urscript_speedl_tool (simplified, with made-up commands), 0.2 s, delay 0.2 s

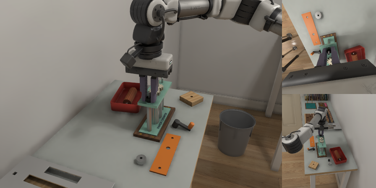R 15 325 560, 0 100 -1, -93 1 37, 15. Base. Camera 451, -1 49 87, 100 2 0

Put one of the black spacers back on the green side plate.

speedl(in_tool([0.000, 0.000, 0.000, 0.00, 0.00, 0.00]), a=5)
rq_move(195)
set_base([0.000, 0.000, 0.00])
